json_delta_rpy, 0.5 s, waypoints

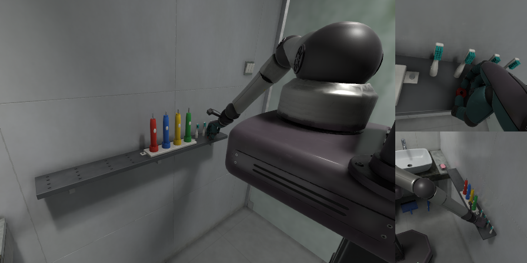R 617 -333 -2, 15 21 -97, 88 -48 3, 7, tips 18 30 107, 18 62 108, 6 44 65, -10 41 59, -22 40 53. Base. Camera -24 394 415, 66 -66 -37, -69 -72 6

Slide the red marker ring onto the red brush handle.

{"arm": {"position": {"x": -27.3, "y": 9.7, "z": 56.0}, "rotation": {"roll": -0.1, "pitch": 0.0, "yaw": -1.1}, "grip": 0.06, "thumb": {"thumb_x": -1.0, "thumb_y": 0.0, "thumb_z": -1.0}, "index": {"index_x": 1.0, "index_y": -3.0, "index_z": -1.0}, "middle": {"middle_x": 0.0, "middle_y": 0.2, "middle_z": 1.6}, "ring": {"ring_x": 0.0, "ring_y": 0.4, "ring_z": 0.6}, "little": {"little_x": 0.0, "little_y": 0.1, "little_z": 0.8}}, "base": {"forward": 0.0, "left": 0.1, "turn_left": 0.0}}
